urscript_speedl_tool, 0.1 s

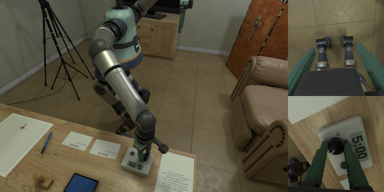R 5 614 314, -1 100 0, -72 0 -70, 30. L 202 278 878, 0 100 0, -28 0 -96, 80. Camera 1421, 0 66 75, 100 -1 0

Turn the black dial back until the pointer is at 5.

speedl(in_tool([0.000, 0.000, 0.000, 0.00, 0.00, -0.03]), a=5) # right
rq_move(121) # right
speedl(in_tool([0.000, 0.000, 0.000, 0.00, 0.00, 0.00]), a=5) # left
rq_move(0) # left
